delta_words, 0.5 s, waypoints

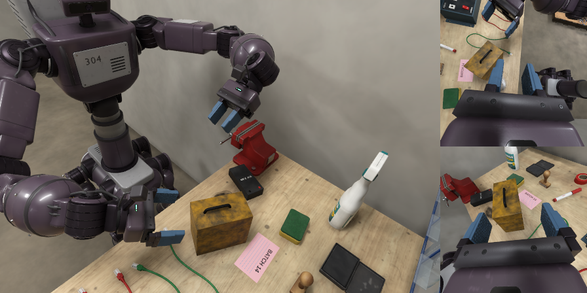R -71 482 304, 92 32 25, 26 1 -97, 94. L 26 352 494, -58 58 -58, -72 -2 69, 36. Camera 683, 5 66 75, 100 -7 0

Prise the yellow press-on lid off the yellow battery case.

R down 87 away 2 ccw 1 L left 1 down 87 away 2 tipaway 0
